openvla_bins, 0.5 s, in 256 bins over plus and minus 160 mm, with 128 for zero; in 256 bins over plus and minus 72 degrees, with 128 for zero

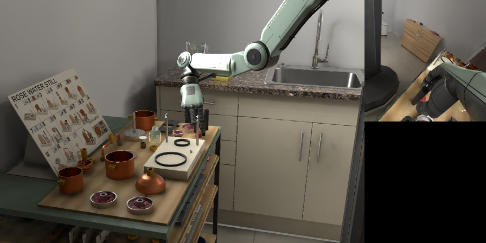R 68 18 1725, 14 94 32, -7 33 -94, 40, tips 20 26 149, 30 85 150, 8 86 150, -14 48 80. Base. Camera 1504, 1 -94 -33

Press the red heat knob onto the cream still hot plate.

126 145 135 128 128 128 89 128 128 128 128 128 128 128 128 128 128 128 128 128 128 128
